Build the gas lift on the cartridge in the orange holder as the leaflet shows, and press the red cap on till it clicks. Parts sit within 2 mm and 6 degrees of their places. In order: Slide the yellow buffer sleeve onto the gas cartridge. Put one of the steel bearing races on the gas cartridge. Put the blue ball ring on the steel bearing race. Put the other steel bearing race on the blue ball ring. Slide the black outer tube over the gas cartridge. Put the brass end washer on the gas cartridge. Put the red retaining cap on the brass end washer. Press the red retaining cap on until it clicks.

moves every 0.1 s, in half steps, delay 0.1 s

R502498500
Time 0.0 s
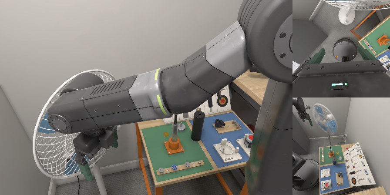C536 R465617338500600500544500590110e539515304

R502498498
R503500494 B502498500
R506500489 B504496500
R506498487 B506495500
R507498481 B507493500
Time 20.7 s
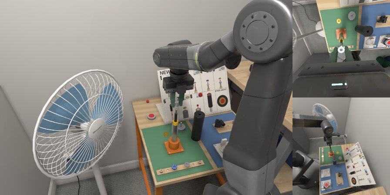C536 R527627411500600500597500523023e553525334

R500522498
R500518498
R500518498
R500518498
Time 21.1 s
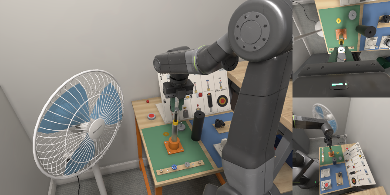C536 R527632411500600500597500523023e551526336

R500518498
R500516498
R500514498
R498508500
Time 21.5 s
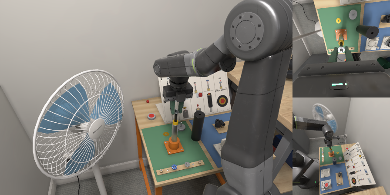C536 R527636411500600500597500523023e551526338

hold
R500500498
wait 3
R500498498500500500523
hold
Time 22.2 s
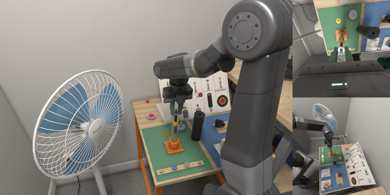C536 R527637411500600500597500523023e550526339

hold
hold
hold
hold
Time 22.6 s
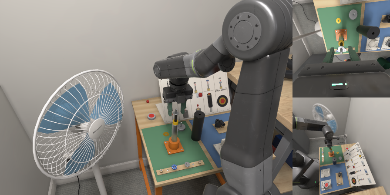C536 R527637411500600500597500523046e550526339

R501498490
R506496475
R511492453
R517488430
R517494412
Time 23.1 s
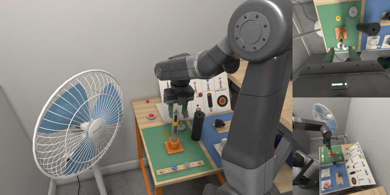C536 R528636407500600500597500523046e552525334

R514512405
R506540422
R494570448
R482592469
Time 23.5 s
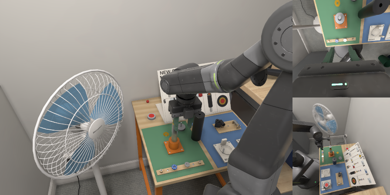C536 R531639389500600501597500523046e559524322

R477598476
R479598479
R479598479
R483594481
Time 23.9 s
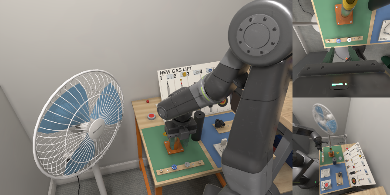C536 R526662382500600500597500523046e544527338

R488588488
R495574493
R499560496
R500546498
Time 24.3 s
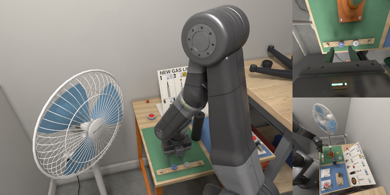C536 R524680380500600500597500523046e529535352

R500538500
R500526500
R500512498
hold
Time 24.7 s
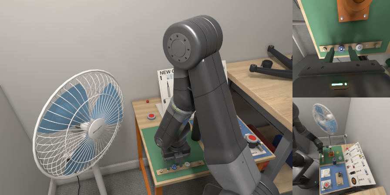C536 R524687380500600500597500523046e524539357

hold
hold
R500498500500500500460
R500498500500500500460
R500500500500500500460
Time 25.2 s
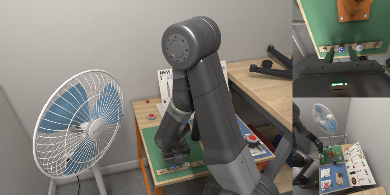C536 R524687380500600500597500523046e524539357

hold
R500500498500500500469
hold
R500488498
R500472498
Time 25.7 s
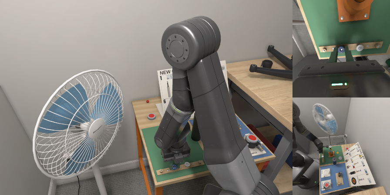C536 R524688380500600500597500523023e524539357

R502446502
R501420506
R502402512
R504396515
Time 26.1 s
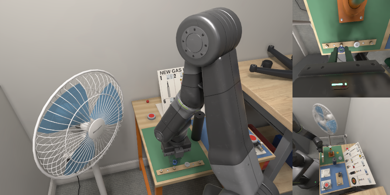C536 R524677381500600500597500523023e533532348

R503394519500500500500
R503392523
R502394529
R504398539
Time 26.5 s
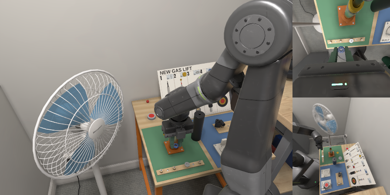C536 R525654385500600500597500523023e550525331

R504406551
R505412563
R505422574
R506434578
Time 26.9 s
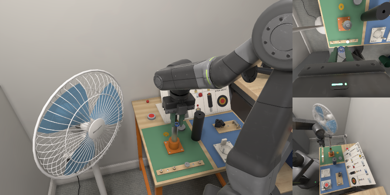C536 R526634395500600500597500523023e557524325

R506448570
R504464553
R503480531
R502492512
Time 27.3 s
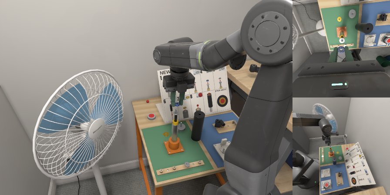C536 R527622410500600500597500523023e555525330

hold
hold
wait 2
R500514498
R500528500
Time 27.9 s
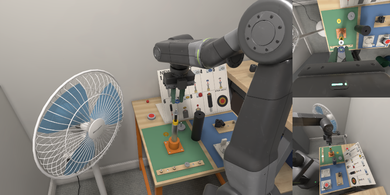C536 R527621411500600500597500523023e554525331

R498534500
R500534500
R500528498
R500520500
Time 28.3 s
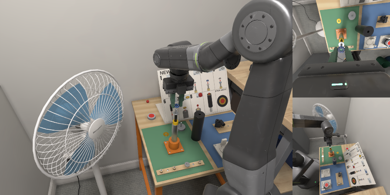C536 R527629412500600500597500523023e552525335

R500516498
R500518498
R500518498
R500516498
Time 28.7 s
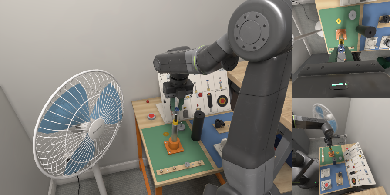C536 R527633412500600500597500523023e551526337

R500516498
R500516498
hold
hold
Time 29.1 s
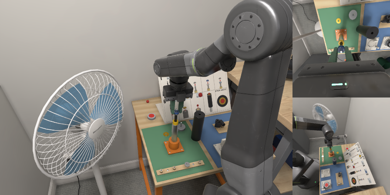C536 R527636412500600500597500523023e550526338

hold
R498500500500500500523
hold
R500500498
hold
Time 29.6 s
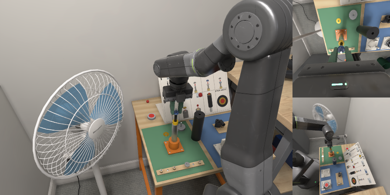C536 R527636412500600500597500523023e550526338

hold
hold
R501496490
R506494475
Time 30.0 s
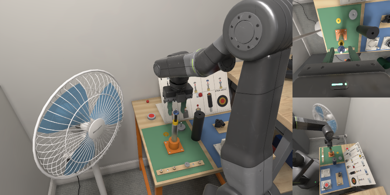C536 R527636411500600500597500523046e551526338

R511492451
R517488428
R521494414
R524514409
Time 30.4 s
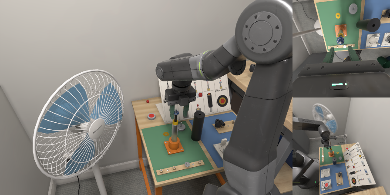C536 R530634400500600500597500523046e557524326

R525544427
R521574455
R518594476
R516600486
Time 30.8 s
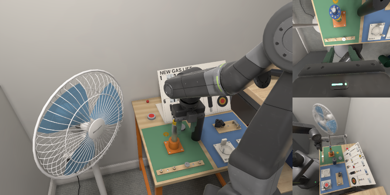C536 R534643387500600500597500523046e559524323

R516600488
R516602488
R514598488
R509590491
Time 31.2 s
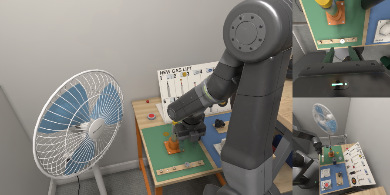C536 R538665385500600500597500523046e548527339

R505576495502500500500
R503560496
R500546498
R500538500
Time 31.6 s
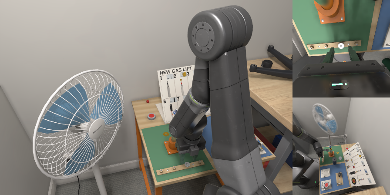C536 R539683384500600500597500523046e535536360

R500526500
R500512498
hold
hold
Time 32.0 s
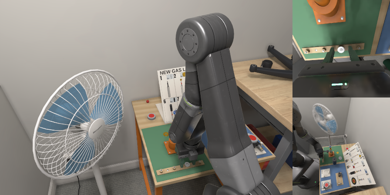C536 R539688384500600500597500523046e532539364

hold
R500498500500500500460
R500498500500500500460
R500500498500500500460
R500500498500500500460
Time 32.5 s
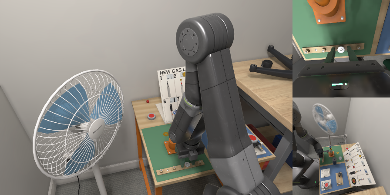C536 R539688384500600500597500523023e532539364

hold
hold
R500490498
R500472498
R498448502
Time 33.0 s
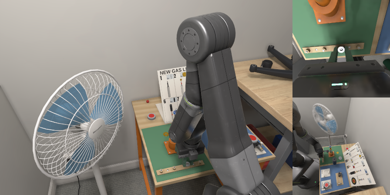C536 R539686384500600500597500523023e533539363

R497422506
R497404510
R494396513
R491394517
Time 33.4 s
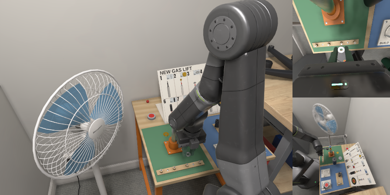C536 R538667386500600500597500523023e547527341

R491394519
R488396525
R485398534
R481404546
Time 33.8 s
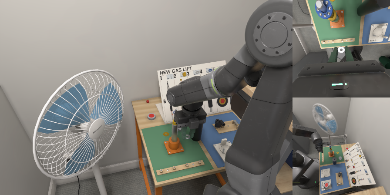C536 R536644391500600500597500523023e557524325

R475412557
R472422565
R469432570
R472448563
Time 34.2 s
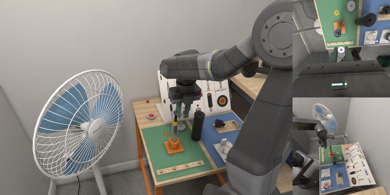C536 R531629402500600500597500523023e557524325

R479464547
R488480528
R494492511
hold
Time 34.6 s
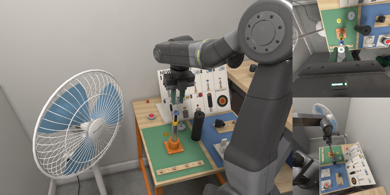C536 R527622411500600500597500523023e554525332

hold
hold
R500514498
R500528500
R500534500
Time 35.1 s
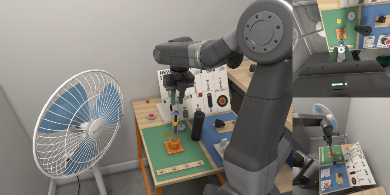C536 R527625411500600500597500523023e553525333

R500532500
R500528498
R500522498
R500518498
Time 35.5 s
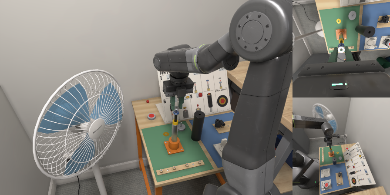C536 R527631411500600500597500523023e552525335

R500516500
R500516498
R500516498
hold
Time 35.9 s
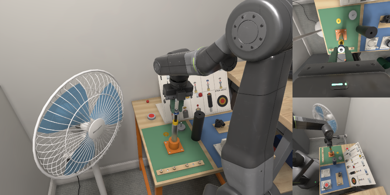C536 R527635412500600500597500523023e551526337

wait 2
R500502498500500500540
R500502498500500500540
R500502498500500500540
R500502498500500500540
R500502498500500500540
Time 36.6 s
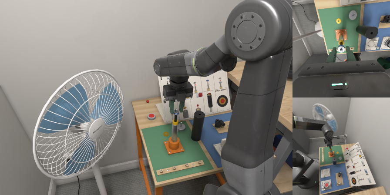C536 R527635412500600500597500523052e551526337

R500498498500500500521
hold
hold
R498496500
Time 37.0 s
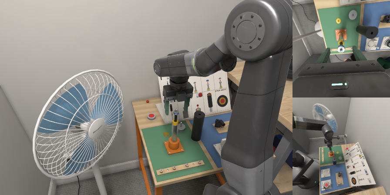C536 R527635411500600500597500523073e551526337

R498480500
R506464501
R527454510
R549458522
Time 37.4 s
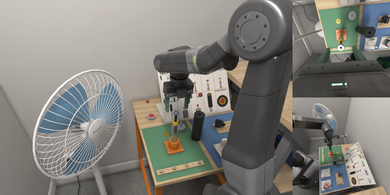C536 R529629413500600500597500523073e553525335

R574480535
R587508541
R585540541
R575560538
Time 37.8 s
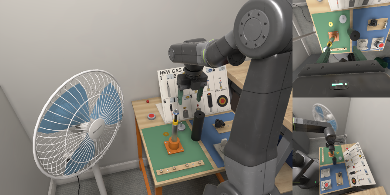C536 R544628420499600500597501523073e555526338

R564572532
R553572524
R532560513
R514542504
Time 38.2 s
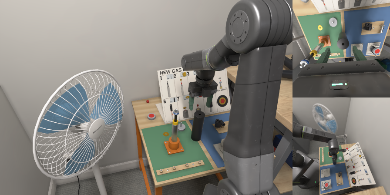C536 R557644426499600500597501523073e556530352

R502520500
R500506498
hold
hold
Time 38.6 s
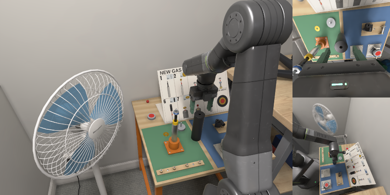C536 R557647427500600500597500523073e555530354

R498514498
R498532498
R498542498
R498542498
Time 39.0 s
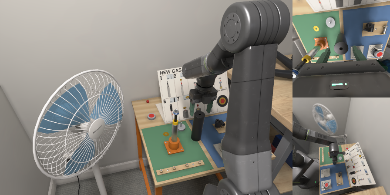C536 R557651427500600500597500523073e555531356

R499540496
R501536496
R500520498
hold
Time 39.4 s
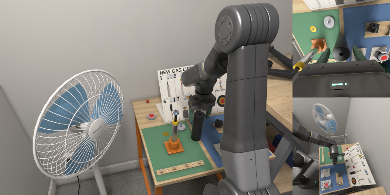C536 R557660426500600500597500523073e554534363

hold
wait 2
R500500498500500500460
R500500498500500500460
R500498498500500500460
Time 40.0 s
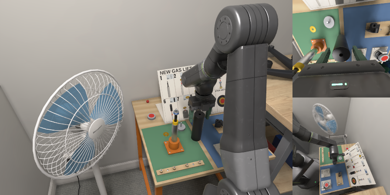C536 R557660426500600500597500523073e554534363

hold
R500498500500500500460
R500498500500500500490
R498490498502500500490
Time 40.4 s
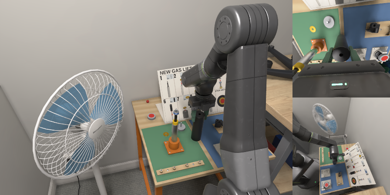C536 R557660426500600500597500523049e554534363

R498474498502500500490
R495450495
R485426492
R477406489
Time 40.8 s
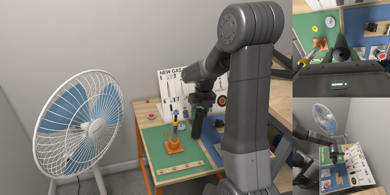C536 R556653426500600500597500523049e554532359

R474400486
R472400484
R470400483
R472398486
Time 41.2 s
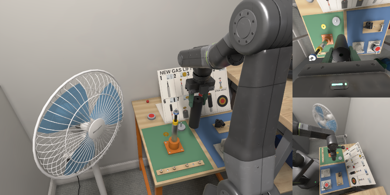C536 R550630423500600500597500523049e556526341

R472400486
R472400484
R470400483
R468400483
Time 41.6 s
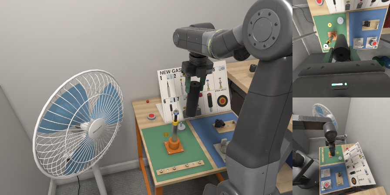C536 R544609420500600500597500523049e558524331

R464402482
R455420477
R440452469
R438482466
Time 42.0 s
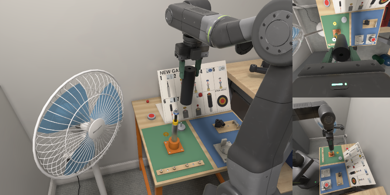C536 R534593415500600500597500523049e558524326

R451502474
R472508486
R489504494
hold
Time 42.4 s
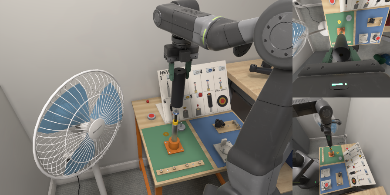C536 R527594412500600500597500523049e558524325

R500498498
hold
R500504498
R500516498498500500500
R500526498
